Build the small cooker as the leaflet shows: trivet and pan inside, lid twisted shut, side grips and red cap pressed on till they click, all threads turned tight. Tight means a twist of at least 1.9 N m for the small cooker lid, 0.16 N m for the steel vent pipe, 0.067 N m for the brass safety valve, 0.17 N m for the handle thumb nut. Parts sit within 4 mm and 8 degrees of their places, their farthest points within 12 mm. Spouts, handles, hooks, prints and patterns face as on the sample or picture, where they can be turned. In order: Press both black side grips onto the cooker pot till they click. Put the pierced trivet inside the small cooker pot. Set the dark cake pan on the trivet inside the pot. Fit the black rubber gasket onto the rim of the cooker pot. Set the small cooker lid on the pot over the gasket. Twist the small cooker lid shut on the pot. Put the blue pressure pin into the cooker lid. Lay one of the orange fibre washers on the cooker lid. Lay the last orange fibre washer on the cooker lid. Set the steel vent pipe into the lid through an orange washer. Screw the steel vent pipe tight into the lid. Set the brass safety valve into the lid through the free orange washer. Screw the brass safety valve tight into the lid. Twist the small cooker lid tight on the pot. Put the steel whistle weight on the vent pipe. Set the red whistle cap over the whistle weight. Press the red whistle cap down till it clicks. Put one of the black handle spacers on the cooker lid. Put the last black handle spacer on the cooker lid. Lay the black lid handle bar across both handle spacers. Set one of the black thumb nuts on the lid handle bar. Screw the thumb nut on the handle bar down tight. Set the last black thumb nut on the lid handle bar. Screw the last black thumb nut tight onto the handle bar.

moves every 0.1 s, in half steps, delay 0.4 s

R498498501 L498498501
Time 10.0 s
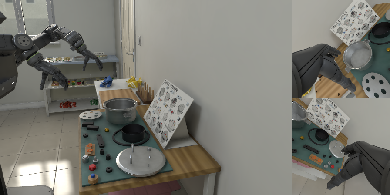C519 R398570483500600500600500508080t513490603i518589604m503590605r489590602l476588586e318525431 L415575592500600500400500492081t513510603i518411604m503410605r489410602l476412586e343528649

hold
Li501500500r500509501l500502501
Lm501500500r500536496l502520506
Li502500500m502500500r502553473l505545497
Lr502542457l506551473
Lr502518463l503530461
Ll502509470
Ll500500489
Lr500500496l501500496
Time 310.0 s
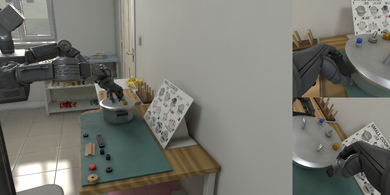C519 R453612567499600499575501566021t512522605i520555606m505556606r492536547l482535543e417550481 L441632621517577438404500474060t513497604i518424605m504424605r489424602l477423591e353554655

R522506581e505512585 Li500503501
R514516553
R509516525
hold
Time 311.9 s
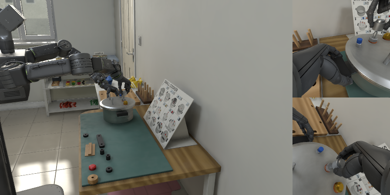C519 R460612594500600500571500570021t512522605i520555606m505556606r492536547l482535543e421551507 L441632621517577438404500474060t513497604i517424605m503424605r489424602l477423591e353554656

R491502504
Lt500493501i500503500
R494504501
R496508499
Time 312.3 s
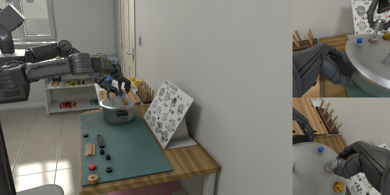C519 R460612594500600500571500570021t513522604i520555606m505556606r492536547l482535543e421551507 L441632621517577438404500473060t513497604i517424606m504424605r489424602l477423591e353554656

R498512500
R498512500
R498512500 Lm499501500
R496512499
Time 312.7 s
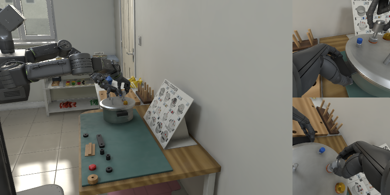C519 R459613595500600500571500570021t513522604i520555606m505556606r492536547l482535543e421552507 L441632621517577438404500473060t513497605i518424606m504424605r489424602l477423591e353554656

R497512497
R499512498
R499512498t500510498i499495498m500494498 Lt500493500m500502500
R498508500t500503500i500498500m500498500
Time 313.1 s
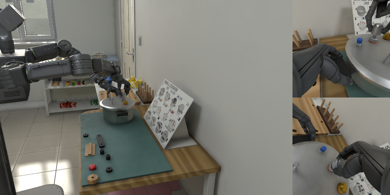C519 R459615595500600500571500570021t513522604i520555606m505556606r492536547l482535543e421553508 L441632621517577438404500473060t513497605i518424606m503424605r489424602l477423591e353554655

R498504500t500499500i500501500m500501500
Rt500499500i500502500 Li500503500
Rt500499500i500502500m500502500 Lt501493500
Rt500498500i500503500m500503500 Li500503499
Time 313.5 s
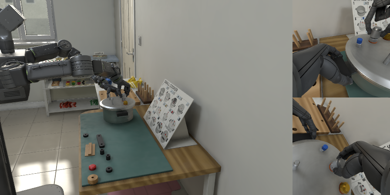C519 R459618595500600500571500570021t513521604i520555605m505556606r492536547l482535543e421554508 L441632621517577438404500473060t513497605i518424606m503424605r489424602l477423591e353554655

Rt500495500i500507500m500506500r500499501l500500501 Lt500494499
Rt500493500i500508500m500507500r500498503
Rt500496500m500505499r500499505l501498504
Rl500499503
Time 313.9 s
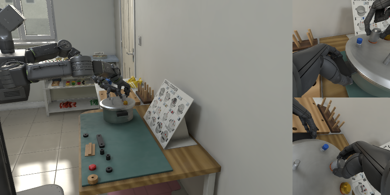C519 R459618595500600500571500570026t513519605i520557606m505558606r492536547l482535543e421554508 L441632621517577438404500473060t513497605i518424605m503424605r489424602l477423591e353554656

Rr500500502l500499505 Li500503501m501502500
Rr500500502 Lt500494501
Rl501499502
Rr500500502l501500501
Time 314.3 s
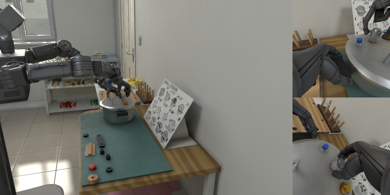C519 R459618595500600500571500570039t513513605i520565606m506565605r492534551l482534546e421554508 L441633621517577438404500473060t513497604i518424604m503424605r489424602l477423591e353554656

Rr500500502 Lm500502499
Rl500500501
hold
Rr500500501 Li499503500m499502500
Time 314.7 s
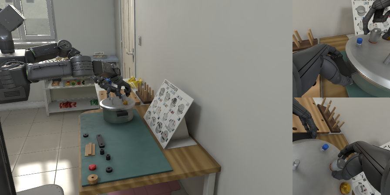C519 R459618595500600500571500570039t513513605i520565606m506566605r492534554l482533549e421554508 L441632621517577438404500473060t513497605i518424605m504424605r489424602l477423591e353554656

hold
R496488499
R497470497
R494452482500498500500t500498500i500501500m500501500
R490442455500496500500
R485448423500494500500i500501500e493470422
R481464395500494500500e487476396 L498498500500500500500i500503501
R477482378500494500500e481488380 Lm500501500
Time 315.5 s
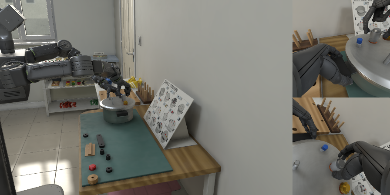C519 R459616595500600500571500570039t513513605i520566606m506566605r492534555l482533550e421553507 L441632621517577438404500474060t513497605i517424605m503424605r489424602l477423591e353554655

R477496371e475500379
R475504369498494501500
R475510369498494501500
R475514369498494501500 Lm501502501
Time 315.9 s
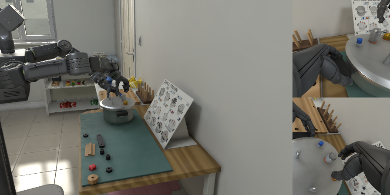C519 R457608579501600501569499573042t513512605i520566606m506567605r492534555l482533550e419548491 L441632621517577438404500474060t513497605i517424606m503424605r489424602l477423591e353554655

R475516369 Li500503500
R475516369500496502500
R475518369500496502500 Lm500501500
R475520369500494502500 Li500502499
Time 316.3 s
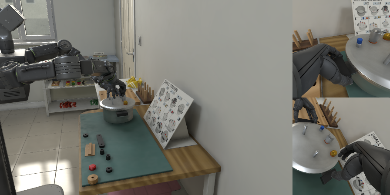C519 R453608560501600500567499575042t513512605i520566606m506567605r492534555l482533550e412551470 L441632621517577438404500474060t513497605i517424606m503424605r489424602l477423591e353554655

R477524369
R477526371498496500500 Lm500501499
R477526371498496500500 Lt501493500
R477526371498496500500
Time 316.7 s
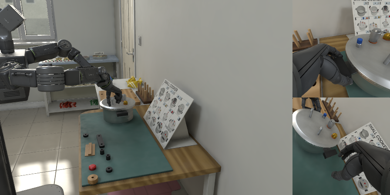C519 R450611538500600501565499576042t513512605i520566606m506567605r492534555l482533550e400557451 L441632621517577438404500474060t513497605i518425606m504424606r489424602l477423591e353554655

R474528373500494502500
R476532373e407542458 Li500502501
R476532375500496502500
R478536376498496500500
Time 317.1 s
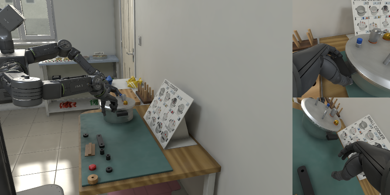C519 R446616514501600500563499578042t513512605i520566606m506567605r492534555l482533550e384564438 L441632621517577438404500474060t513497604i518424605m504424605r489424602l477423591e354553655

R475538377498496500500 Li500503500
R477542378498496500500
R477546380498496500500e441526490
R479550386498496500500e452526495
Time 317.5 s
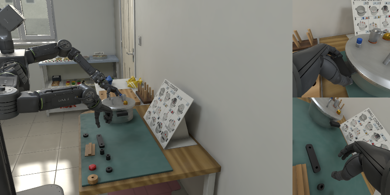C519 R443621495500600501561499579042t513512605i520566606m506567605r492534555l482533550e368571431 L441632621517577438404500474060t512497604i518424605m504424605r489424602l477423591e354553655

R479556397 Lm499502500
R482556418500496502500
R487552442
R492538465
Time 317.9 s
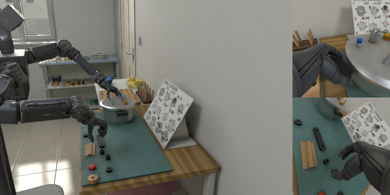C519 R439628474500600500559499581042t513512605i520566606m506567605r492534555l482533550e357576429 L441632621517577438404500474060t513497604i518424605m504424605r489424602l477423591e354554655

R495520485498500500500
Lm501502500
R498500500
hold
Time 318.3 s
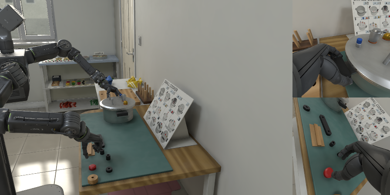C519 R437638461500600501557500582042t513512605i520566606m506567605r492534555l482533550e354578429 L441632621517577438404500474060t512497604i518424605m503424605r489424602l477423591e354554655

Li501503501m500502501
hold
hold
R497498503 Li500503500
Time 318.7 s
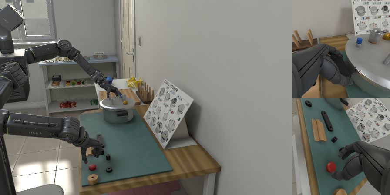C519 R437640459500600500557500582042t513512605i520566606m506567605r492534555l482533550e354578429 L441632621517577438404500474060t513497604i518424606m503424606r489424602l477423591e354554655

hold
hold
Li499502500m500501499
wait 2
R500510502
R500524502 Lt501493501
R500538500 Li500503500
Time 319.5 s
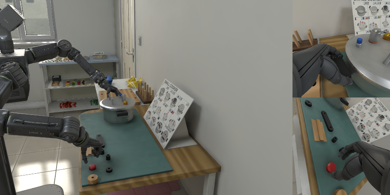C519 R436640460500600500557500582042t513512605i520566606m506567605r492534555l482533550e354578429 L441632621517577438404500474060t513497604i518424606m503424605r489424602l477423591e354554655

R500544500
R498542500
R498534500
R498520501
hold
